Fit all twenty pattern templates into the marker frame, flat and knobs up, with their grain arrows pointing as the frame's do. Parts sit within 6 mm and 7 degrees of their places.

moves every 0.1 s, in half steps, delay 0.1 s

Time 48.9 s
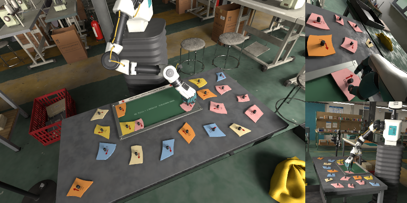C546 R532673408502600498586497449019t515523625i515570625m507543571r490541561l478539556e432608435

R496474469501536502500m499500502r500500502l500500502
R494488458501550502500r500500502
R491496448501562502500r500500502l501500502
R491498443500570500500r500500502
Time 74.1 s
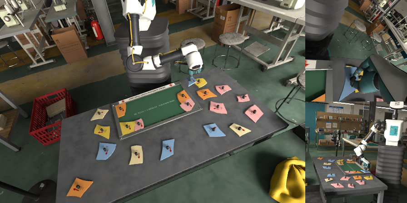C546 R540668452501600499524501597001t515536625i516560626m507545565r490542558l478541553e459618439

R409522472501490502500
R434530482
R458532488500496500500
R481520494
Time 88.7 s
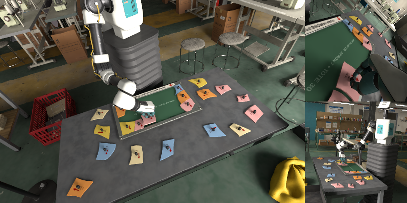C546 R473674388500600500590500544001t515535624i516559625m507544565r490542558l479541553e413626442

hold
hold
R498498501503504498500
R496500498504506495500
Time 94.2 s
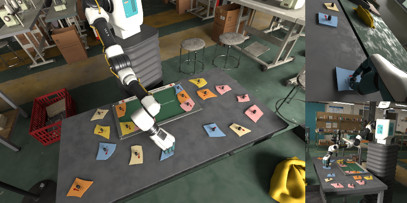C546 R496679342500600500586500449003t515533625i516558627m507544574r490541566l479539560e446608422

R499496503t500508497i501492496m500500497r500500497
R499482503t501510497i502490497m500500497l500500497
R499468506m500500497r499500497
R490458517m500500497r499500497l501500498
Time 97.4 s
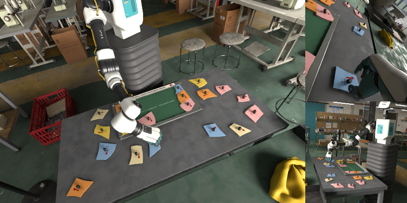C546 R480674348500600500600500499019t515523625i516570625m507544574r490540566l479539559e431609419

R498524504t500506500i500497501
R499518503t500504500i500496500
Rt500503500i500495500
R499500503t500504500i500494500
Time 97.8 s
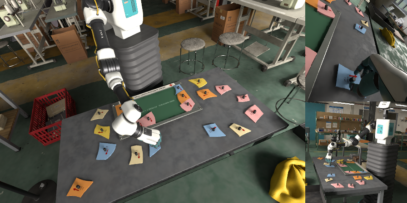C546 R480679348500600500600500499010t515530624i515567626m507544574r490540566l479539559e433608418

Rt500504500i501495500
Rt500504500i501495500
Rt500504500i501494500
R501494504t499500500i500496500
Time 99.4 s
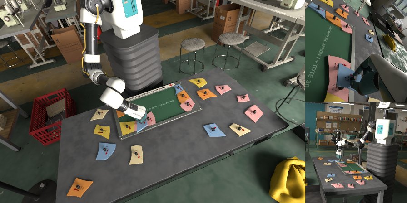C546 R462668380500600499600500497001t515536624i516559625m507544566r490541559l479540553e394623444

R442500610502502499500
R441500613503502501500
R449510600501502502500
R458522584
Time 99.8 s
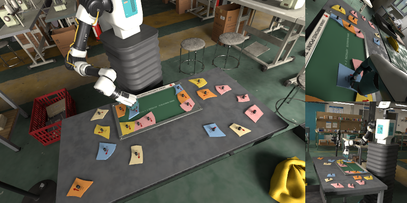C546 R450668402500600499600500495001t515536624i516559625m507544566r490541558l478541552e368614456

R472532558500502500500
R481532537
R492522520
hold
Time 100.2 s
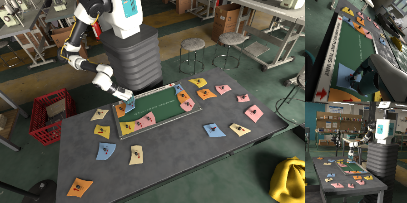C546 R442674415500600499600500494001t515536624i516559625m507544566r490541558l478541552e360609466

hold
hold
hold
hold
R505500497
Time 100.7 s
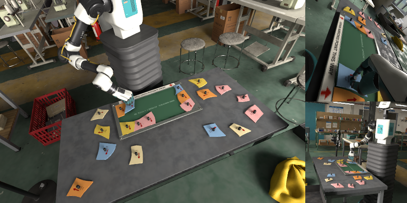C546 R442675416500600499600500494001t515536624i516559625m507544566r490541558l478541552e360609467

hold
hold
hold
R503500501503502498500
R502502499504504495500
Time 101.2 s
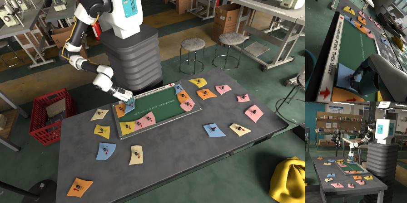C546 R442675416500600499600500494001t515536624i516559625m507544566r490541558l478541552e360609467

R502508499
R503512501502502499500
R501510502
R499504503
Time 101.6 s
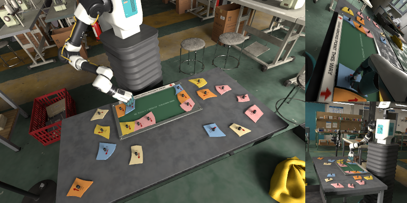C546 R442677416502600501600498492001t515536624i516559625m507544566r490541558l478541552e360610467

R497502502
R498502501
hold
R501500502
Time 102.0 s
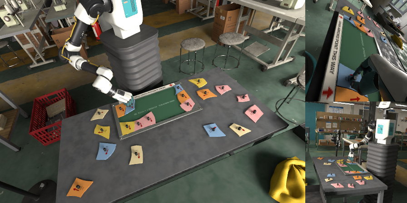C546 R441678416502600501600498492001t515536624i516559625m507544566r490541558l478541552e360609468

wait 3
Rt500503499i500496499
R501498502t500499500i500499500
Rt500498500i500502500
Rt500496500i499504500
R503492501t500490500i499511500m500500502r500500502l500500502
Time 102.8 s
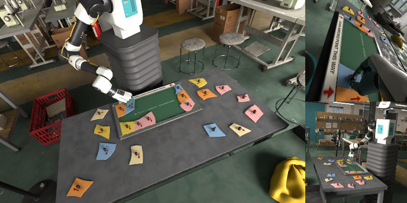C546 R441678417502600501600498492003t515534624i516560626m507544566r490541558l478541552e360609468

R504484499t500490500m500499505r500500503l500500503
R504472499r500500504l500500503
R502464496i500502500m499500505r500500504l501498504
R496458483m499500502
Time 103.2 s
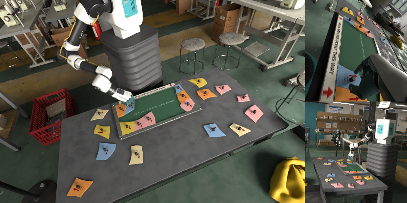C546 R441675416502600501600498492017t515524624i515570626m507543570r490541561l478541555e358607466

R491460465m500500502r500500502l501499503
R484472441500502500500m500500502r500500502
R476488422498504501500
R467496402499504503500
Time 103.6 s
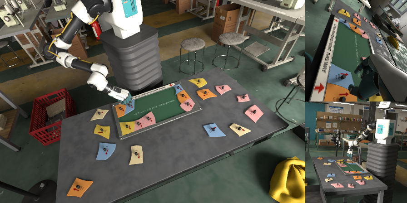C546 R439668410502600501600498491019t515523624i515571626m506543573r490541564l479539559e352594452

R465498391499504503500r500499501
R463498385498506501500
R462498383
R460496384498504501500
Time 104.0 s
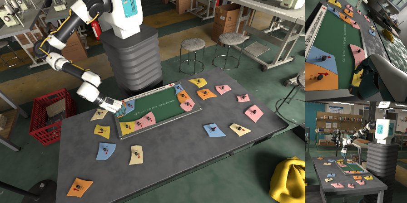C546 R432668391501600501599499489019t515523624i515571626m506543574r490541566l479539559e354587439

R460496384498504501500
R460498384499506503500
R462500388
R467508402498504501500
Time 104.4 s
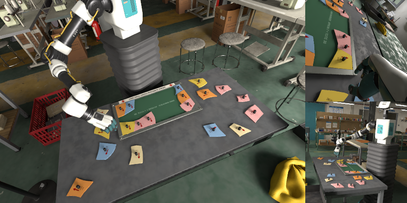C546 R423668364501600500599499485019t515523624i515571626m506543574r490540566l479539559e364594432

R473520421498504501500
R482528445
R489528466
R495518486
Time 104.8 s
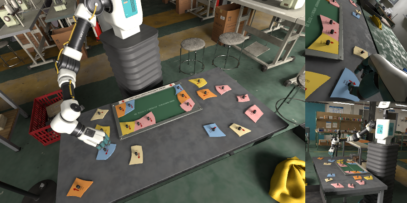C546 R417671347501600500598499483019t515523624i515571626m506543574r490540566l479539559e381602423

hold
hold
hold
hold
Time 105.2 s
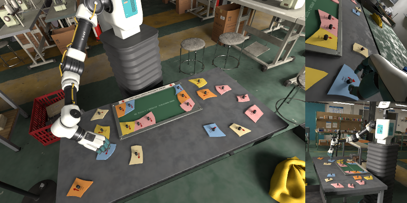C546 R416675344500600500598500483019t515523624i515571626m506543574r490540566l479539559e385603421

R499496503
R498494504
hold
hold
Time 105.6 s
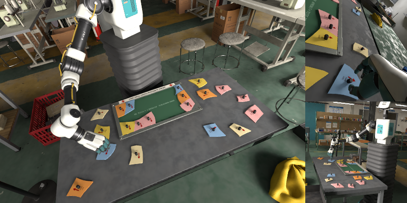C546 R416675344500600500598500482019t515523624i515571626m506543574r490540566l479539559e384603422

hold
R501506504t500504501i500494500
R501516504
R501520504t500504500i500493499
R501516502t500506500i500493500
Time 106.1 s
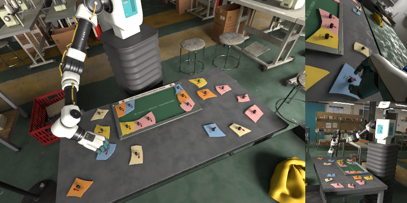C546 R416676345500600500598500482014t515526625i515567626m506543574r490540566l479539559e385603421

R502508503t500506500
Ri500495500
Rt500505500i501493500
R499496503t500506500i501494500
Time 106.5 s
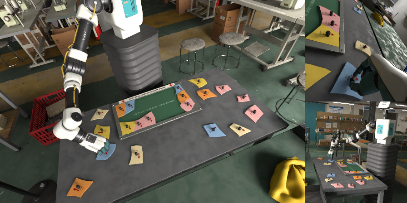C546 R416679344500600500598500482005t515532625i515560626m506543574r490540566l479539559e388604421

Rt500502499i500498499
Rt501506498i501494498r500500499
Rt501508497i501492497m500500497r500500497l500500497
R502494503
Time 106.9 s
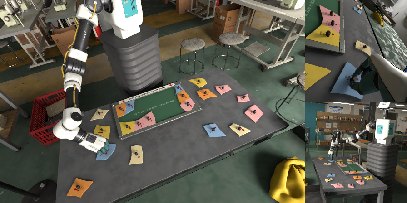C546 R416679344500600500598500482002t515533625i516558626m506543574r490540566l479539559e388604421

R502482503m500500497r500500497
R502468503m500500497r500500497l501501498
R501452502m500500497l501501498
R501446504m500500497r500500497l500501498
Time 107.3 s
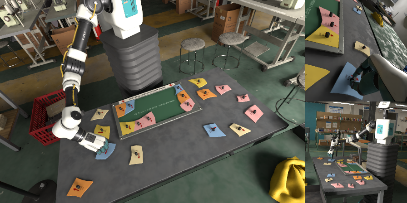C546 R416677344500600500598500482001t515534624i516558626m506544570r490540562l479540556e385603422

R499452503
R499466503m500500497r500501498l500500498
R502482503
hold
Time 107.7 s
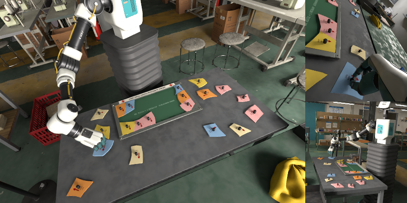C546 R416668345500600500598500482001t515534624i516558626m506544567r490540559l478541554e379600422

hold
R501496502
hold
B501503500
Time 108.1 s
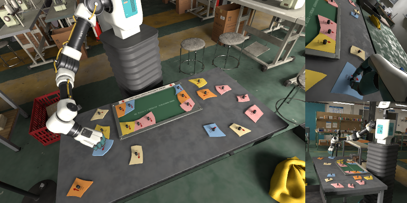C546 R416668344500600500598500482001t515534624i516558626m506544566r490541559l478540553e379600422

B503510500
B507521500
R506492505499500503500 B511533500
B514543500
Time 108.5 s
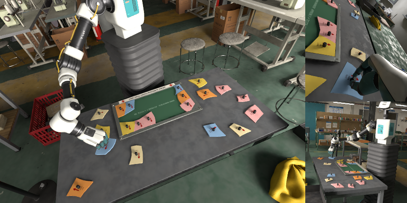C546 R421668347501600500598499482001t515534624i516558626m506544566r490541559l478540553e383600424

B517551501
B519558501
B521562500
B521563500
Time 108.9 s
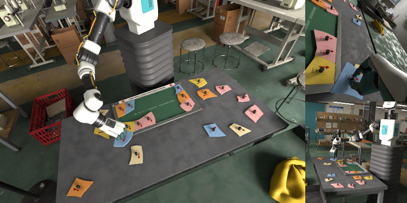C546 R444667356499600500598501483001t515534624i516558626m506544566r490541559l478540553e403600432

R500498500 B521563500
B520560501
B518555501
B516548500
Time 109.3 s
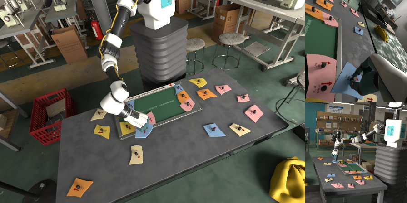C546 R470667366499600500598501483001t515534624i516558626m506544566r490541559l478540553e430600442

B513541500
B510530500
B506518500
hold
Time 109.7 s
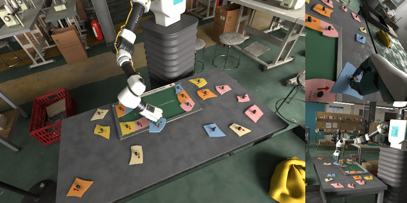C546 R485667372499600500598501483001t515534624i516558626m506544566r490541559l478540553e447600449

hold
hold
hold
R509492506500500500500
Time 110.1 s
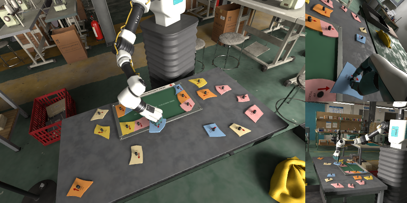C546 R484668371500600500598500483001t515534624i516558626m506544566r490541559l478540553e449600449

hold
hold
hold
R501496504
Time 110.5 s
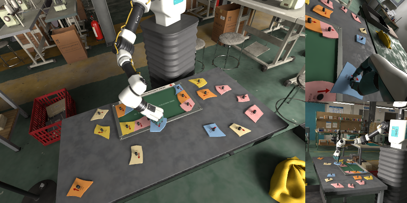C546 R486667372500600500598501483001t515534624i516558626m506544566r490541559l478540553e449600450

R506496520500496500500
R512496543500492500500
R520496569500486500500
R527496593500480500500
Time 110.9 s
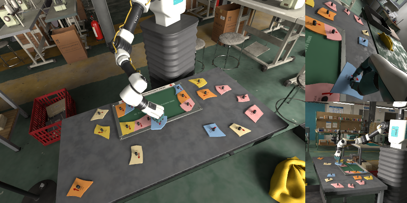C546 R487667377500600500599500486001t515534624i516558626m506544566r490541559l478540553e445599452

R534498615500476500500
R539498628500472500500
R542498633502472499500
R542498633502470499500
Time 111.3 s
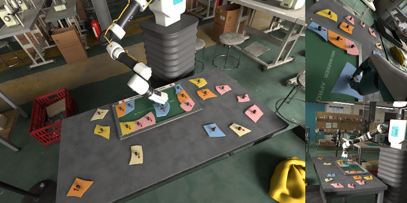C546 R494667401499600499600501504001t515534624i516558626m506544566r490541559l478540553e431592459

R542498633502470499500i501491497m500501500r500501499
R539500628502472499500
R534512615502476499500
R530524594500480500500
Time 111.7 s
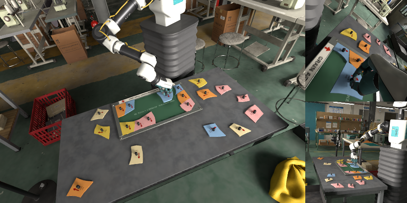C546 R501668427500600500597500524002t515534624i516557626m506545566r490542558l478540553e424586464

R523530566500486500500
R516530542500490500500
R509518520
R504506507
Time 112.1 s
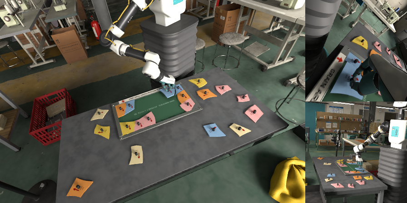C546 R505674440500600499594500533002t515534624i516557626m506545566r490542558l478540553e426599477

hold
hold
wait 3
R503498498
R505500497
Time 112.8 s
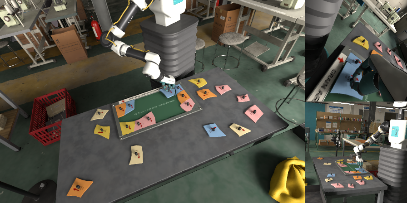C546 R505675440500600500594500533002t515534624i516557626m506545566r490542558l478540553e426600478

hold
R503498501
hold
hold
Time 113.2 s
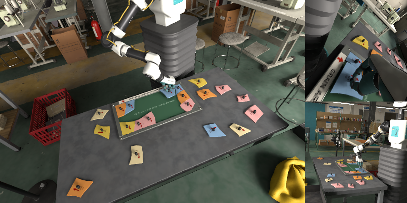C546 R505675440500600500594500533002t515534624i516557626m506545566r490542558l478540553e427601478

R502498503501498497500
R502498503501498494500
R502504503
R504510502502498499500
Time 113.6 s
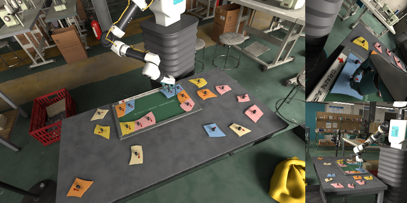C546 R505675440502600500594498534002t515534624i516557626m506545566r490542558l478540553e426600478

R505510504
R508504504500500500500
R507502507
R507502507
